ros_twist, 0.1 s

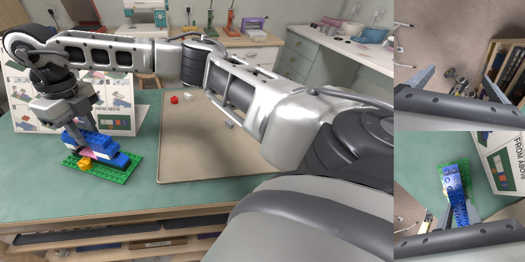R 513 -104 107, -1 0 -100, 42 -91 0, 30. L 301 471 123, 0 0 -100, 72 -69 0, 110. Base. Head -47 42. Camera 97 -61 406, 51 -54 -67, -73 -68 0

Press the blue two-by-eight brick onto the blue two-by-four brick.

right_twist: {linear: {x: 0.000, y: 0.000, z: 0.000}, angular: {x: 0.00, y: 0.00, z: 0.00}}
right_gripper: {position: 0.020}
left_twist: {linear: {x: 0.000, y: 0.000, z: 0.000}, angular: {x: 0.00, y: 0.00, z: 0.00}}
left_gripper: {position: 0.110}
cmd_vel: {linear: {x: 0.000, y: 0.000}, angular: {z: 0.00}}
head: {pan: 0.00, tilt: 0.00}
